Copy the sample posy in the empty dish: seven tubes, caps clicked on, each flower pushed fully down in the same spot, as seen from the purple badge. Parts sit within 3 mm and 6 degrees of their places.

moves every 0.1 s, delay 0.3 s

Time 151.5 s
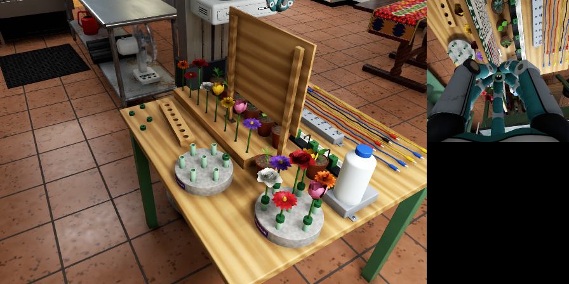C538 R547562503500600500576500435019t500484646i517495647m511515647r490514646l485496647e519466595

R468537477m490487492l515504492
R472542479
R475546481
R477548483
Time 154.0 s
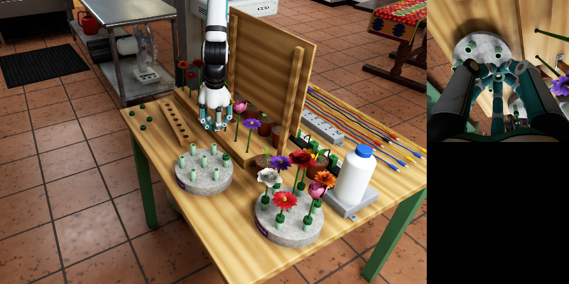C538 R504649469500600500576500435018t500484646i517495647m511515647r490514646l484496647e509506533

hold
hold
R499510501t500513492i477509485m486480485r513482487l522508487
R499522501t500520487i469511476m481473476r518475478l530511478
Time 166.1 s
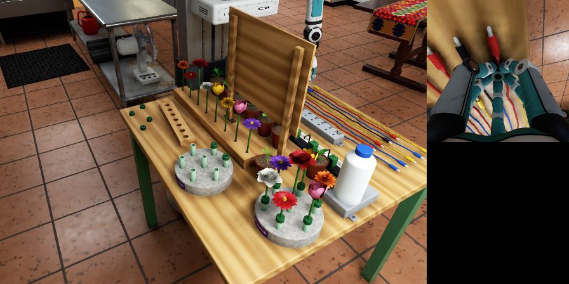C538 R621687623500600500576500435018t500482646i517494647m510514647r490513646l484495647e598525619

R487454482
R482453474
R479456469500501500500
R478458467
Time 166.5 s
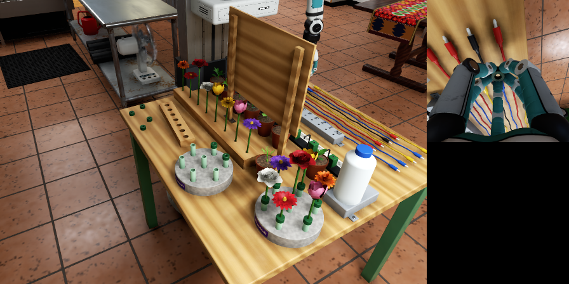C538 R618672619500600500576500435018t500482646i517494647m510514647r490513646l484495647e592511616

R478458467i485506492m492485491r507489493l516504491
R477459467
R477459467499501500500
R477459466
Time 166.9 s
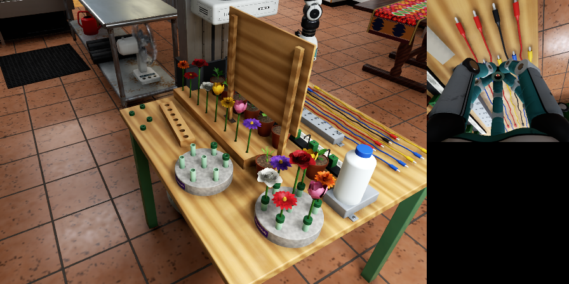C538 R610656607501600501576500435018t500482646i517494647m510514647r490513646l484495647e583497608

R477459466500501501500
R477459466500501501500
R477459466
R476460466499501501500
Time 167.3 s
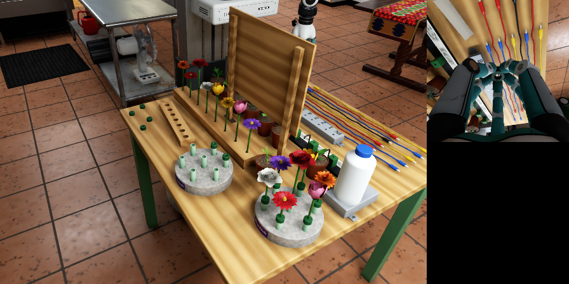C538 R600636591501600501575500434018t500482646i517495647m510514647r490513646l484495647e561479598

R476460466
R476459466
R475459466499501501500
R474460467
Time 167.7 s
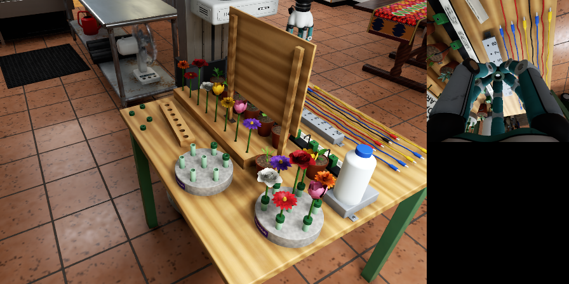C538 R591621579501600501574500433018t500482646i517495647m510514647r490513646l484495647e545472597

R473460467
R473460467500501500500
R472460467
R471461468499501501500
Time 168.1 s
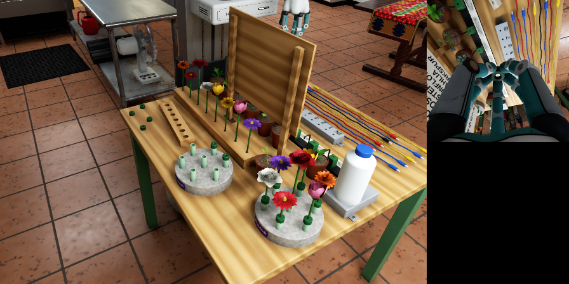C538 R579602563501600500574500432018t500482646i517495647m510514647r490513646l484495647e521466603

R470461468
R470461467
R470462467500501501500
R469463466
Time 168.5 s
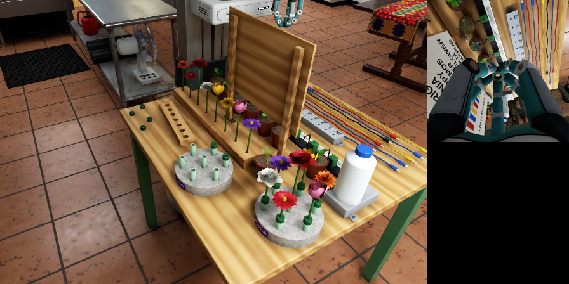C538 R567586550501600500573499431018t500482646i517495647m510514647r490513646l484495647e510466613

R467465465
R465469464500501501500i485506491m493485491l516503491
R463474463
R461483461499501501500
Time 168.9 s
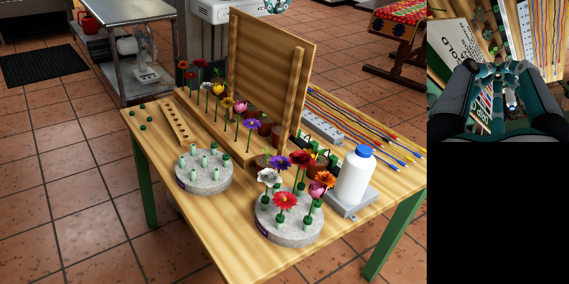C538 R556572538501600500572499431018t500482646i517495647m510514647r490513646l484495647e509466617

R459492459499501501500
R459504460
R460516461500501501500
R463527464
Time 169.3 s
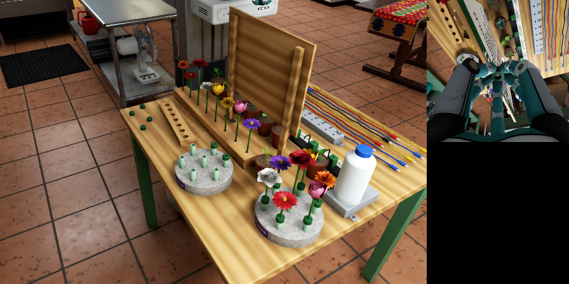C538 R538563521501600500571499430018t500482646i517495647m511513647r490513646l484494647e513466613

R467535467499501501500
R471540469
R473543471499501501500
R474545472
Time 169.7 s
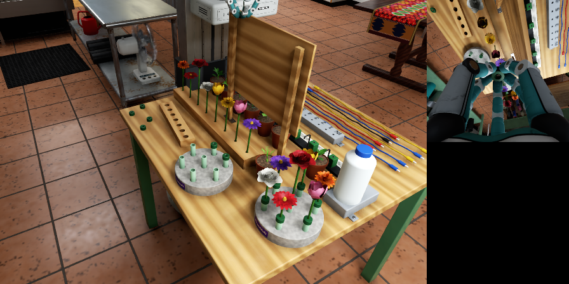C538 R522573506501600501570500429018t500482646i517495647m511513647r490513646l484494647e515466597

R474546473
R475545474
R475546474499501501500
R475546475
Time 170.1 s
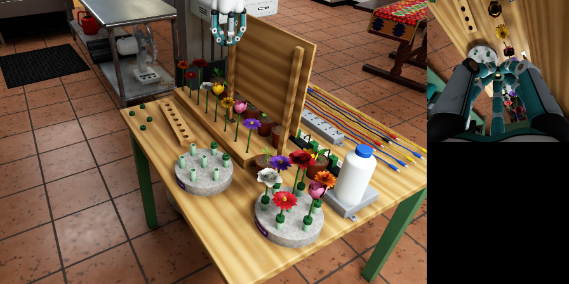C538 R511591494501600501570500428018t500482646i517495647m511513647r490513646l484494647e514471578

R476547475499501500500i484505491m491486491r508490493
R476547475499501500500
R476547475
R476547476
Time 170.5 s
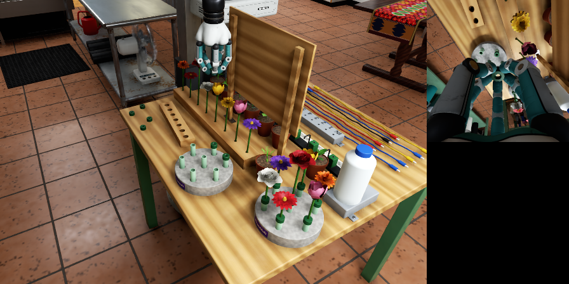C538 R501611484501600501569500428018t500482646i517495647m510513647r490513646l484494647e509480559

R477547478499501500500
R480548480
R485548484
R491540491
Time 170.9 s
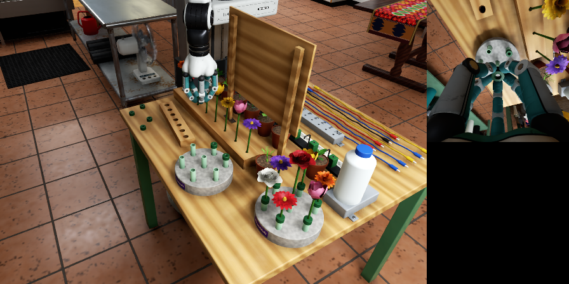C538 R490630473501600501568500427018t500482646i517494647m510514647r490513646l484494647e503495543

R496529497499501501500
R499515500
hold
hold
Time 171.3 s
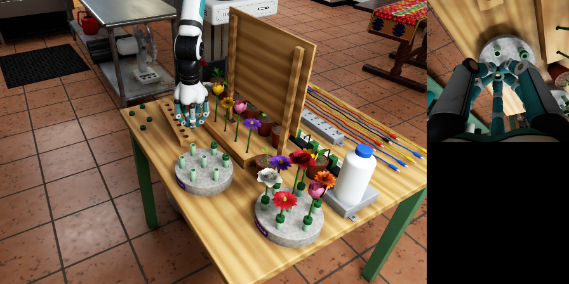C538 R486647469501600501568500426018t500482646i517494647m510514647r490513646l484494647e499507534

R501499501
hold
hold
R501499501m493485492r507490494
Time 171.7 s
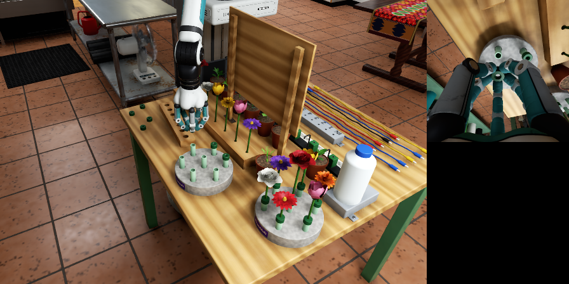C538 R486649469500600500567500426018t500482646i517494647m510514647r490513646l484494647e499508534

R501499502
R501499502
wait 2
R500510501t500516491i477508485m487479485r512484488l524506485
R500522501t500523485i469511476m481472475r518476479l532508476
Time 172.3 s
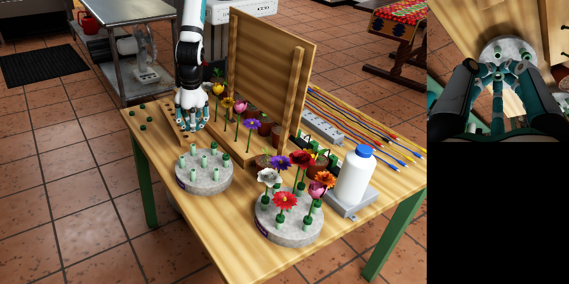C538 R486649469500600500567500426018t500482646i517494647m511513648r490513646l484494647e499508534

R500531502i468511475m481471475l533509476
R500531501
R500525502
R500518502l532508476
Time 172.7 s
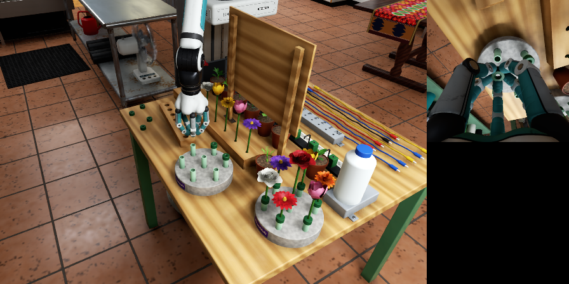C538 R486657469500600500567500426017t500483646i516494647m510513647r491513646l485495647e499514530

R500513501
R500512502
R500510502
R500509503
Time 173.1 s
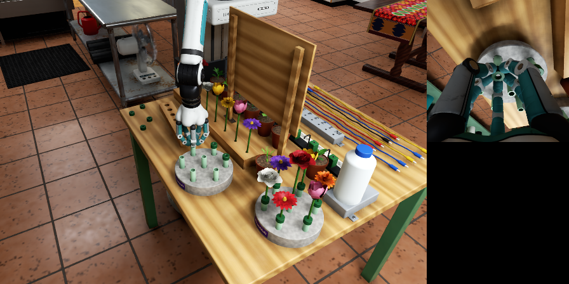C538 R486665469500600500567500426017t500483646i516494647m510513647r491513646l485495647e498520528

R501510504
R501513504
R501512504i469511477m480473475r517476478l532510475
hold
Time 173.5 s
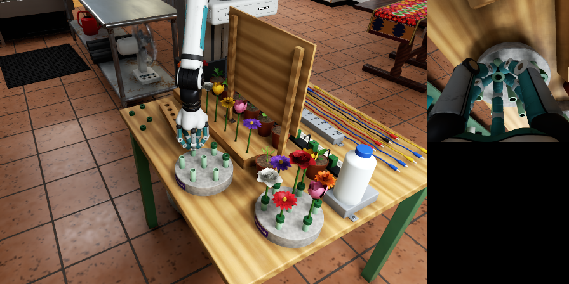C538 R486669469500600499567500426016t500483646i516494646m510513647r491513646l485495647e498523527

hold
R500506502
R500500501t500517490i476508484m485478483r514481485l526507483
R500500500t500506497i491503496m494492496r505493496l509503496
Rt500499500i499500500m500499500r500499500l500501500
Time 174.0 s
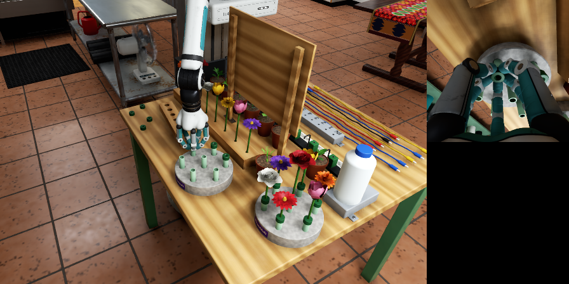C538 R486669469500600499567499426016t500483646i516494646m509513646r491513645l485496647e498523527

Ri500500499m500500499r500500499l500500499
Ri500500499m500500499r500500499l500500499
Rt500500499i500500499m500500499r500500499l500500499
Rt500498500i502499500m501502500r499502500l498500500
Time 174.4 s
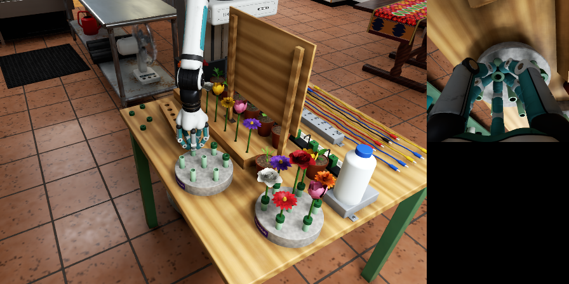C538 R486668469500600500567500426020t500481646i518494647m510515648r490514646l483495648e498523527

Rt500496500i503499500m502503500r498503500l497500500
Rt500496500i503499500r498503500l497500500
Rt500498500m502503500l497499500
R500497501i502500500r499502501l497498500
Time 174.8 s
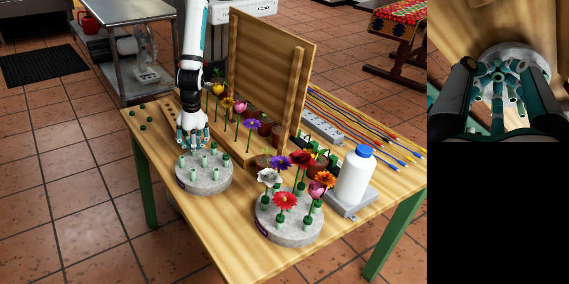C538 R486669469500600500567500426024t500479646i519493646m511516647r489515645l481495647e498523527

R500489501t500496500i504499500m503504500r497504501l495497500
R501480502i505499500m504504500r496505501l495498500
R502471505t500496500
R505466510500499500500
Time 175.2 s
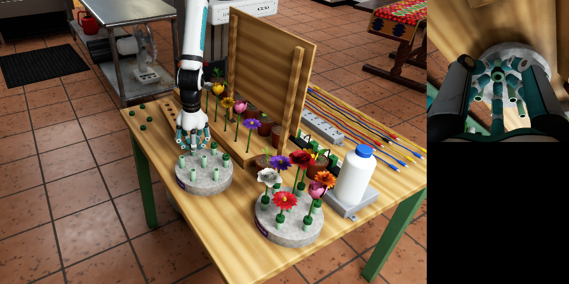C538 R486668469500600500567500426031t500476646i522492646m513519647r487518646l477493647e498522527

R508465516
R510469520500499500500
R509477518
R506485513501499500500
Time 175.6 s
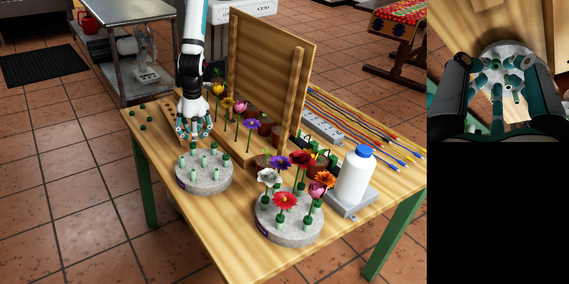C538 R488654472500600499568500427039t500472646i526491646m517522647r484522647l474492647e500510532

R503493507
hold
hold
hold
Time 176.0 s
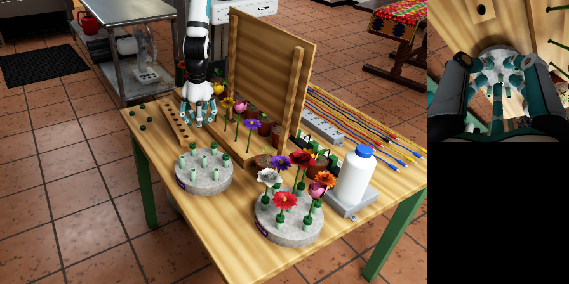C538 R491648478500600500569500427040t500472646i526491646m517522647r484522647l474492647e502503537

B498499501
B494496503
B487493506
B480488510
B473484513
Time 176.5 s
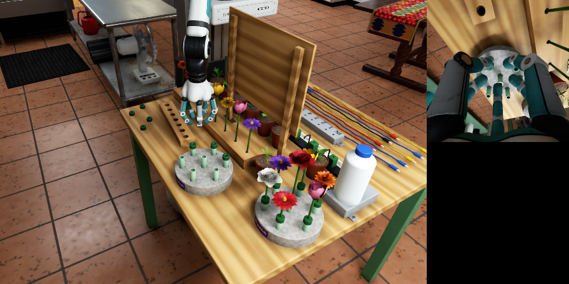C538 R491648478500600500569500428040t500472646i526491646m517523647r484522647l474492647e501503537

B467480516
B461477519
B456474521
B452472523
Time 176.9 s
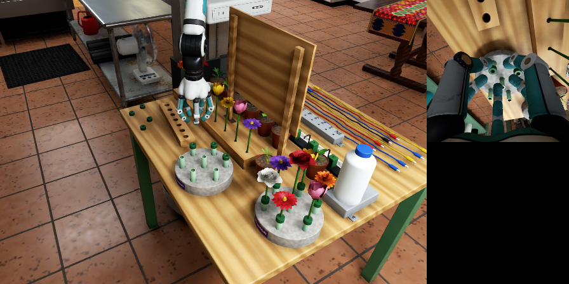C538 R486648483500600500571500430040t500472646i526491646m517523647r484522647l474492647e493502544

B448470525
B445467527
B443466528
B442465529
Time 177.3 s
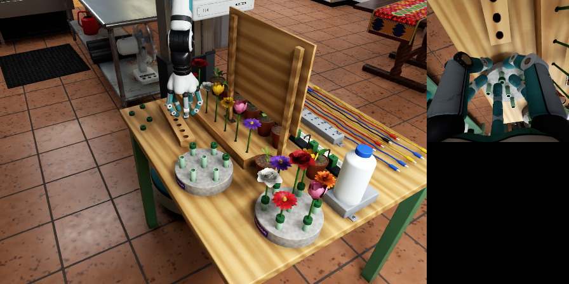C538 R475648493500600500576500435040t500472646i526491646m517523647r484522647l474492647e478503554

B442465529
B443465528
B444466527
B446468526
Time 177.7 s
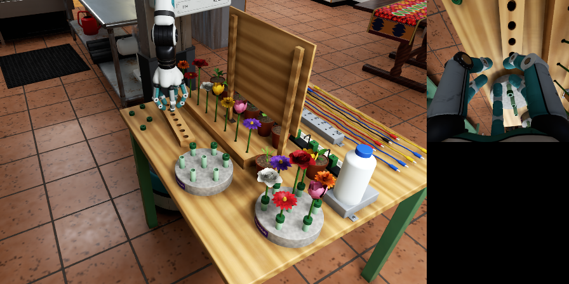C538 R463648503500600500580500440040t500472646i526491646m517523647r484522647l474492647e464503563

B449470525
B453472523
B458475521
B463478519
